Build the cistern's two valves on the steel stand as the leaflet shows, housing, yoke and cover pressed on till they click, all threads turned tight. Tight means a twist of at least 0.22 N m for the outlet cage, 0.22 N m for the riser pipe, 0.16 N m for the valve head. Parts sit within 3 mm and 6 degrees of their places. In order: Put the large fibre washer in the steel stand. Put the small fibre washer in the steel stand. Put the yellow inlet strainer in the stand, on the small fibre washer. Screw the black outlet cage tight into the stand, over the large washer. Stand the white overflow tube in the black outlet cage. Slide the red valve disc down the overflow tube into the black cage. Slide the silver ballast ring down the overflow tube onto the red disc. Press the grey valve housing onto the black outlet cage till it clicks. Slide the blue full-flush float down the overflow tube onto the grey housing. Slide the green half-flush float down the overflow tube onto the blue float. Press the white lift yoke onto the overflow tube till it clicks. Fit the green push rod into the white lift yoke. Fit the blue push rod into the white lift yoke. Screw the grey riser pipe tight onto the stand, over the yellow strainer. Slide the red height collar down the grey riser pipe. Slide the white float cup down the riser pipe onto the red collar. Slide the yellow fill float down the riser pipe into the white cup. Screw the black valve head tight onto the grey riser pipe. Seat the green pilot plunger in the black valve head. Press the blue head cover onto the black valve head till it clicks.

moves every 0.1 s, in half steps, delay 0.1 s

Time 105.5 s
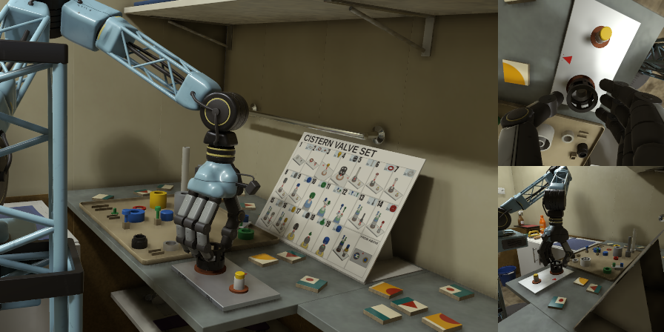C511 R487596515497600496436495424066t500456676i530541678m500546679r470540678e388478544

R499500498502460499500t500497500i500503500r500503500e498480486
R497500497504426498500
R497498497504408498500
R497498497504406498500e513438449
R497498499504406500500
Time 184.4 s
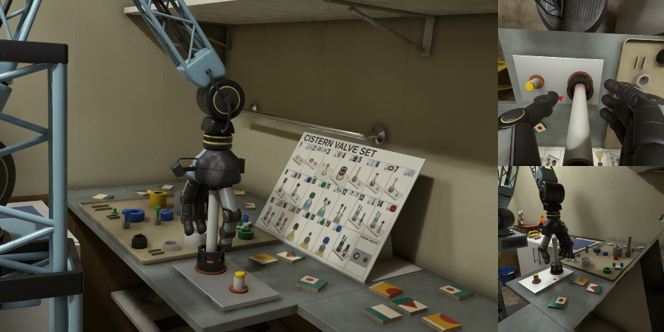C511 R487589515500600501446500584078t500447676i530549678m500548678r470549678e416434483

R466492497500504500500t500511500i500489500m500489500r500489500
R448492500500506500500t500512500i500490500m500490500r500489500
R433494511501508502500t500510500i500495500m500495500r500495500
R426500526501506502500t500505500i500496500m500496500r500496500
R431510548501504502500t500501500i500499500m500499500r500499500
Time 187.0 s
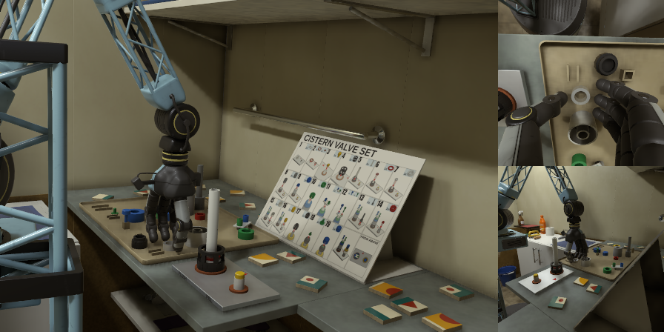C511 R461605547499600502448498585048t500464676i530535678m500535678r470535678e409442503

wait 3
R500502500
hold
Rt500499500
hold
hold
R500502500t500503501i500496500m500497500r500497500
Rt500506500i500493500m500493500r500493500
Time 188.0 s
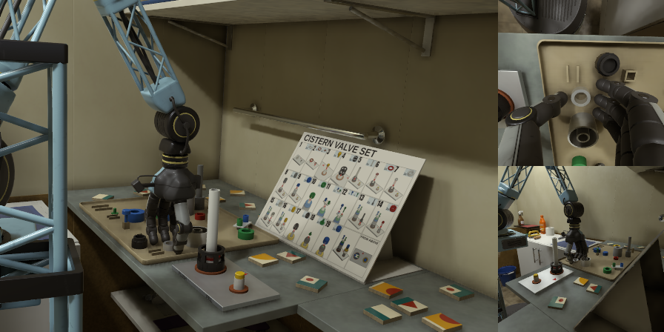C511 R461606547499600502448498585048t500464675i530535678m500535678r470535678e409443504

Rt500510500i500490500m500490500r500490500
Rt500512500i500489500m500489500r500489500
Rt500503500i500499500m500499500r500499500
Rt500504499i500498499m500498499r500499499
R498504501t500507498i500499499m500497499r500499499
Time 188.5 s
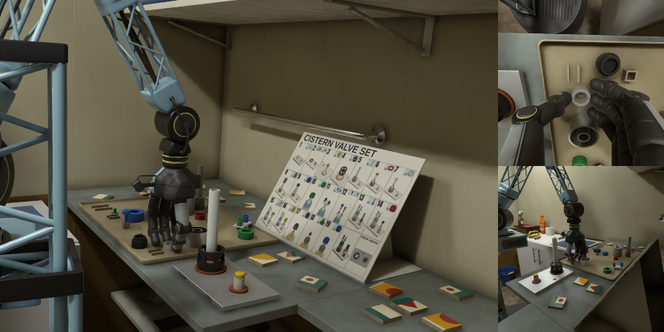C511 R461606546499600502448498585033t500471676i530525678m500527679r470525678e409442504

Rt500507498m500496499
Rt500507498i500497499m500495499r500497500
Rm500494499
Ri500498500
hold
Rt500506499i500499500m500493498
Ri500499500r500499500
R498494501
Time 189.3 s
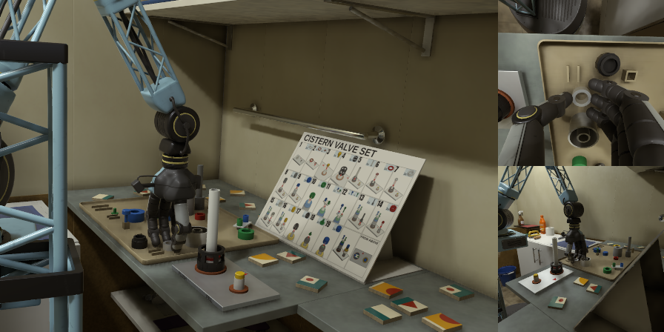C511 R461606546499600502448498585031t500473675i530521677m500527678r470522677e409442504

R498482501
R498462496501498502500
R501442491
R508426484500496500500t500506498i500499500m500491498r500499500
R519418479500496500500
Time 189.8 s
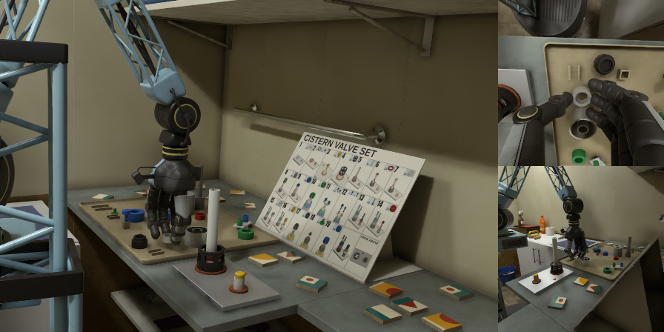C511 R461599546499600502447497585031t500474675i530520677m500527678r470521677e407439498

R540414477500496500500
R558416478
R567416474
R568418470
R566422462
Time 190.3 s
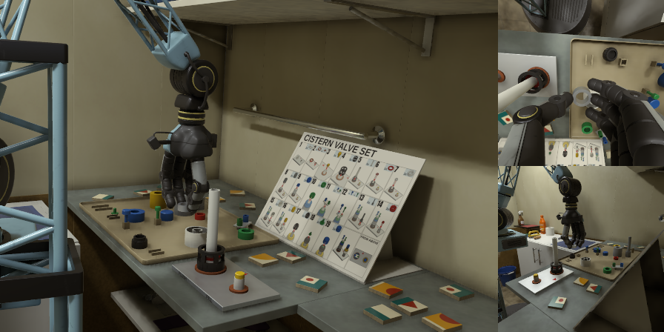C511 R472578540499600503445497583030t500474675i530520677m500527679r470520677e406432483

R564430456
R556444448
R545456442
R533470445497502499500
R524482453
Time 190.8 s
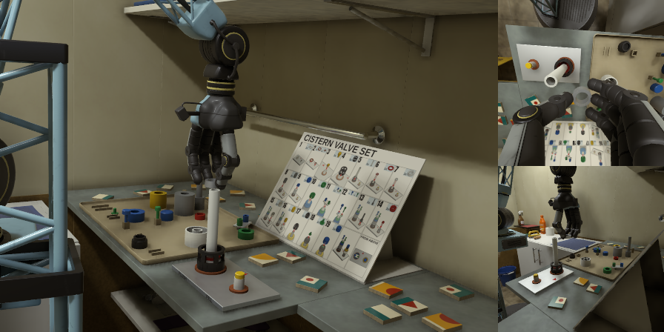C511 R486562528498600503445497583030t500474675i530520677m500527679r470520677e407429472

R511492469498502501500
R505496481
R502498490
R502500495
hold
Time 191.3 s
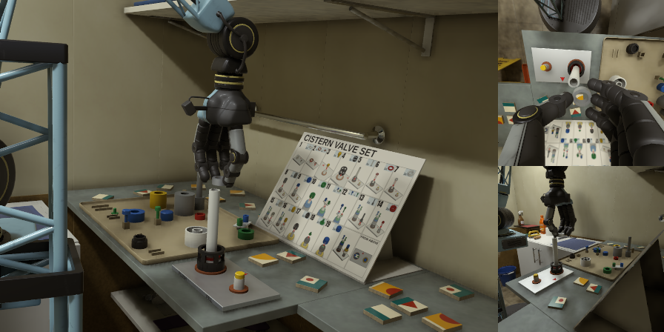C511 R490559521498600502446497584030t500474675i530520677m500527679r470520677e408428468

hold
hold
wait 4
R498498494
R495500487
R491500478503502501500
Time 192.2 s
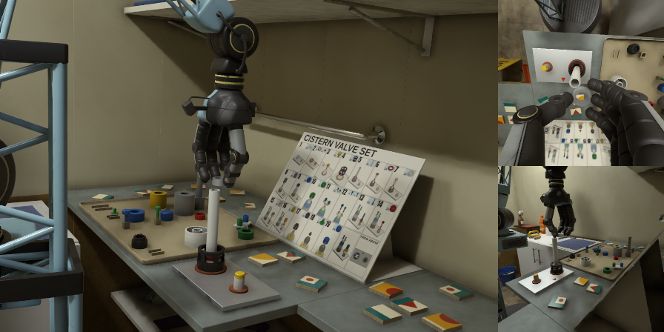C511 R490559520498600502446498584030t500474675i530520677m500527679r470520677e408428468

R488502472
R489502474503500503500
R490504480
R494506490
R498508496
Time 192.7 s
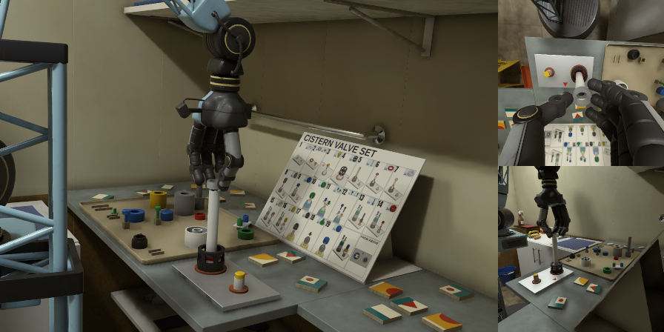C511 R487560514497600504446495584030t500474675i530520677m500527679r470520677e406427463

R500506500
R500506500
R500506500
R502506499
hold
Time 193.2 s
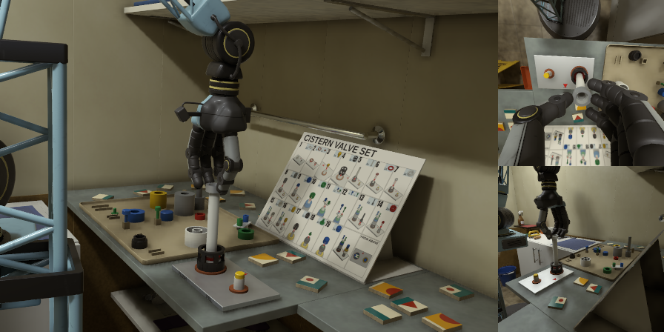C511 R487562514497600504446495584030t500474675i530520677m500527679r470520677e407427464

R500500500
hold
hold
hold
R500506500
R500518500
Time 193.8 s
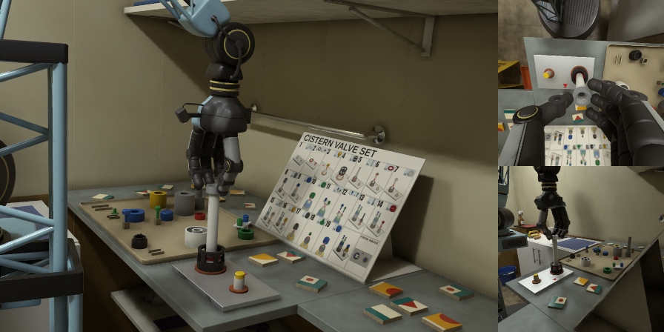C511 R487562514497600504446495584030t500474675i530520677m500527679r470520677e407427464

R500536500
R500550500
R499566498e517516551
R497576499t500505499m500490497
R498578501
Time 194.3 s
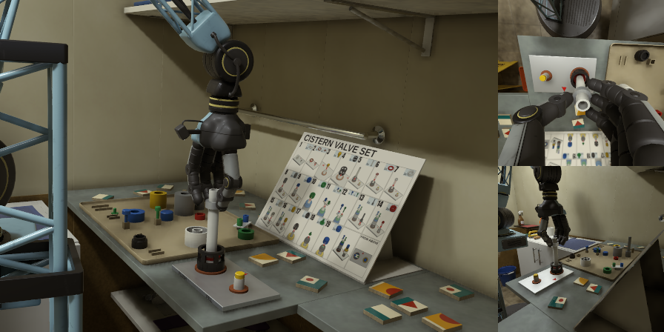C511 R488572514497600504446495584030t500474675i530520677m500528679r470520677e410429472

R499570498
R499556498
R499544498
R500530500
R500518500
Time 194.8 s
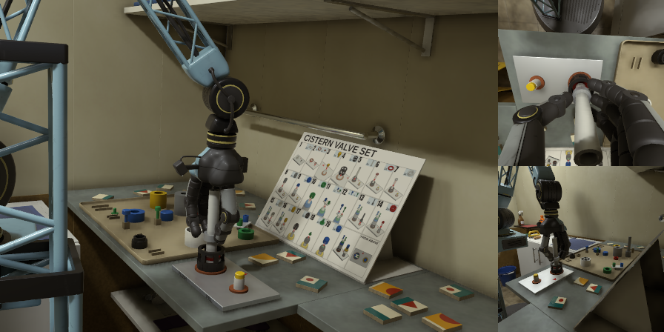C511 R487588514497600504446495584031t500473676i530520677m500527678r470520677e417434484

hold
hold
R500500500
R500500500
hold
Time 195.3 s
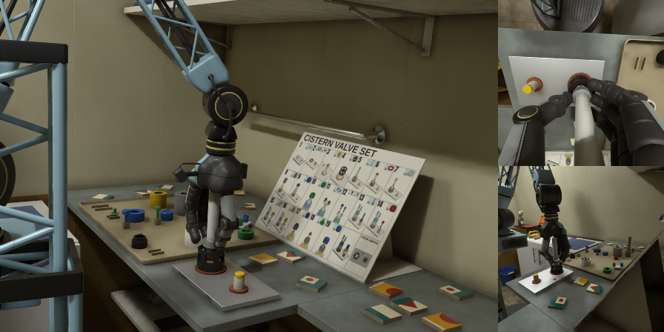C511 R487591514497600504446495584031t500473676i530520677m500527678r470520677e418435485

Rt500503499m500495499
Rt500500499m500499500
Rt500499500i500501500m500501500r500501500
Rt500499500
Rt500499500i500502500m500501500r500502500
Rt500497500i500505500m500502500r500505500
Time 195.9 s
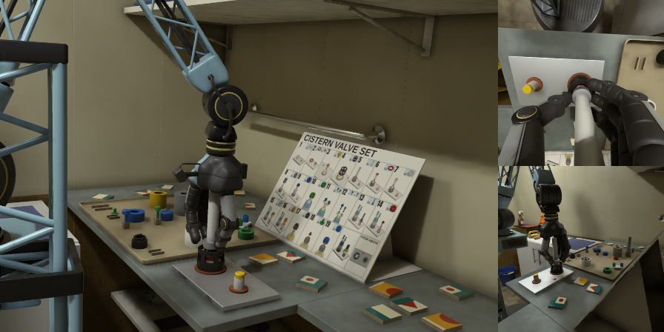C511 R487591514497600504446495584033t500472676i530520677m500528679r470521677e418435485

Rt500494501i500510501m500506500r500509501
Rt500494500i500510501r500510501
Ri500508501m500503500
hold
Rm500499500
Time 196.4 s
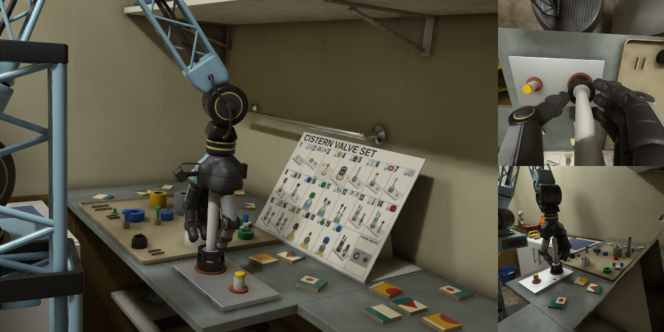C511 R487591514497600504446495584043t500467676i530529678m500533679r470530678e418435485

hold
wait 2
R500492500
R500480500t500498500i500502500m500501500r500502500
R502464504t500495500i500505500m500505500r500506500
R505456511500496500500t500492500i500509500m500508500r500509500
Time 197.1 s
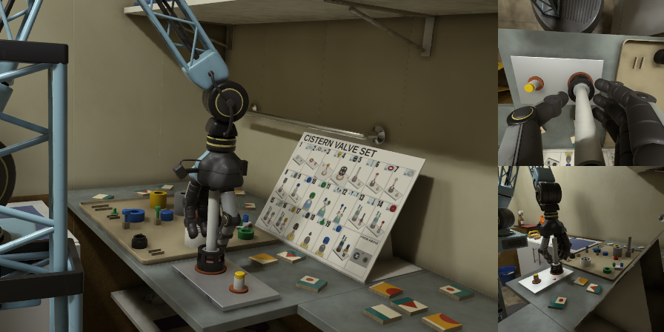C511 R487589514497600504446495584044t500465676i530532678m500533679r470532678e417434484

R511462532500492500500t500489500i500511500m500511500r500511500
R516474554500486500500t500489500i500510500m500510500r500510500
R510488582500482500500
R502496599500480500500t500496500
R487500605500480500500
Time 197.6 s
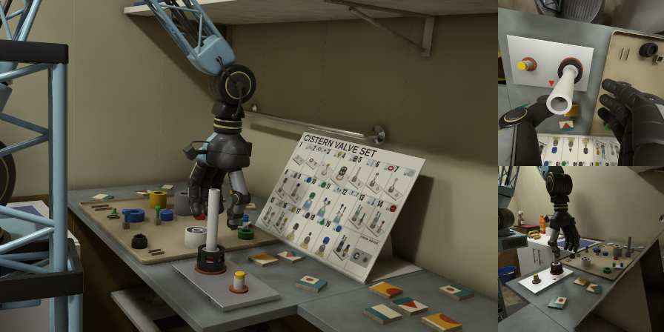C511 R490581525497600504439495579069t500453676i530545678m500545679r470545678e415434484

R477502605500482500500
R467502603502482499500e489518546
R465502603502484499500
R465504603502484499500
R467506603501484502500
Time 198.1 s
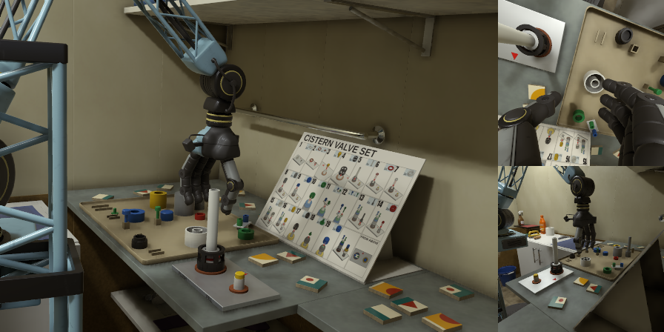C511 R483581554497600503426496567071t500452676i530546678m500546679r470546678e414439497

R467506603503482501500
R470506604502482499500
R468504604502484499500
R465506603502484499500e489534552
R467506603503484501500e489536552
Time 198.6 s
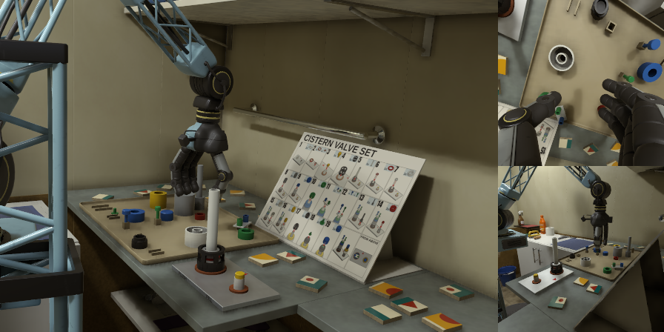C511 R474583580496600502417496555071t500452676i530546678m500546679r470546678e412446509

R465506603503484501500
R467508603500484500500
R466510601500484500500
R469510591502484499500
R475508580503486501500
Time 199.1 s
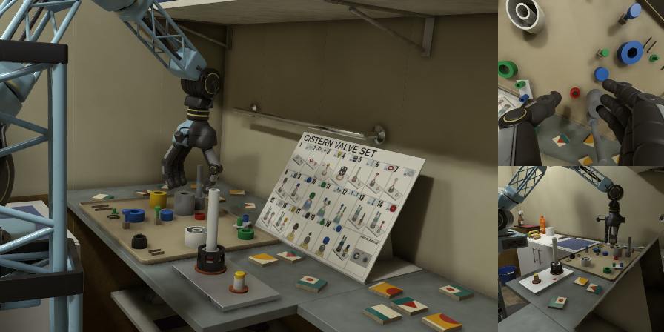C511 R465585606495600501410495543071t500452676i530546678m500546679r470546678e410456523

R481508564503490501500
R485508552502492499500
R488506533
R491502521502496499500
hold
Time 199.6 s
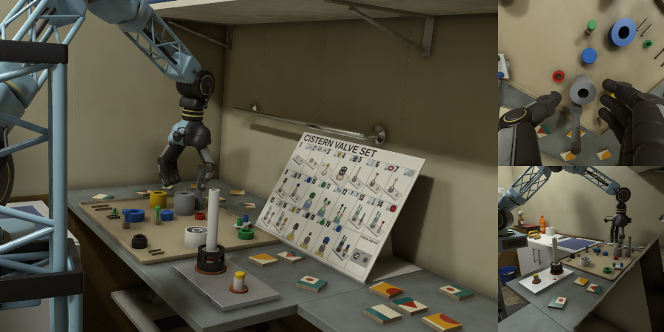C511 R460587619495600501407495536071t500452676i530546678m500546679r470546678e410464531

hold
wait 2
R500500500
hold
hold
R500506500
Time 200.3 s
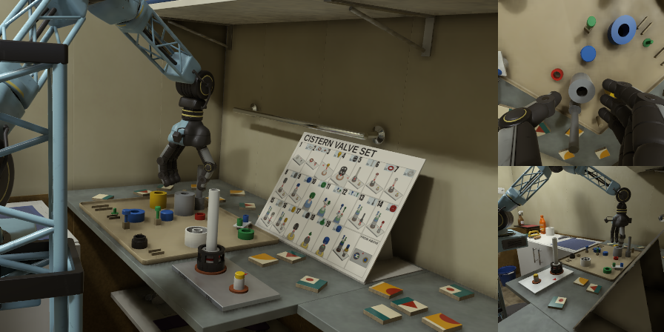C511 R460587620495600502406495535071t500452676i530546678m500546679r470546678e410464531

R500514500
R500528500
R500540500
R500546500e501520519
R500544500e501520517
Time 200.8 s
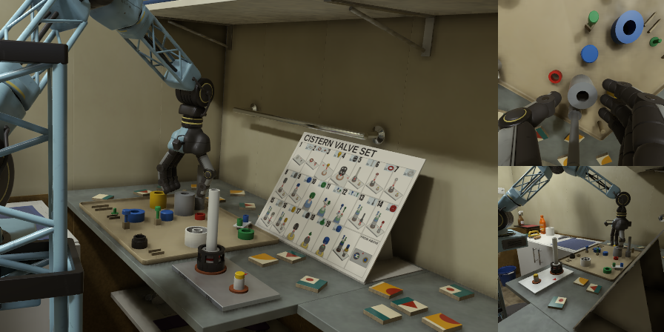C511 R460593620495600502406495535071t500452676i530546678m500546679r470546678e411466533

R500538500e502516514
R500528500e504512509
R500518500e503508507
R499514498e502506504
Re501502502
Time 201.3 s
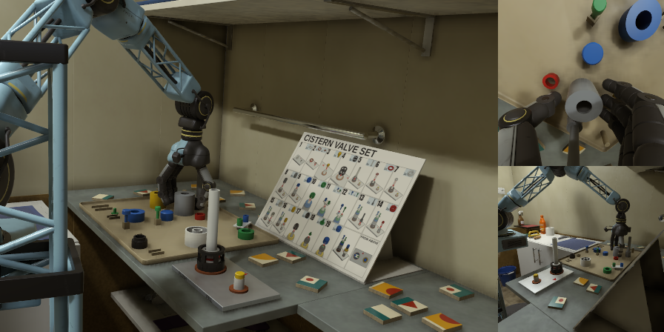C511 R460601620495600502407495535071t500452676i530546678m500546679r470546678e411470536

hold
hold
Rt500504500i500496500m500496500r500496500
Rt500507500i500493500m500493500r500493500
Rt500510500i500490500m500490500r500490500
Rt500512500i500489500m500488500r500489500
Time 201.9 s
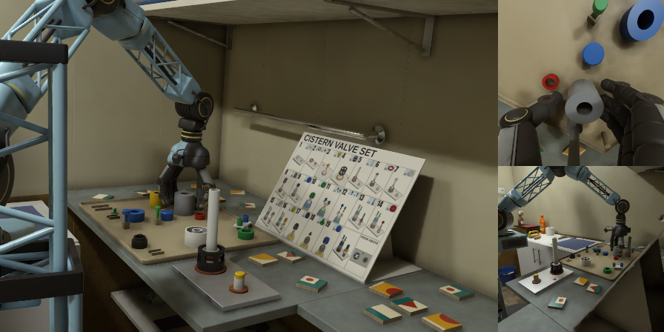C511 R460602620495600502406495535063t500456676i530542678m500542679r470542678e411471536

Rt500512500i500488500m500488499r500488500
Rt500505499i500498499m500497499r500498499
Rt500516495i500495498m500490497r500495498
Rt500528490i500491496m500482495r500491496
Rt500530489i500488496m500478494r500488496
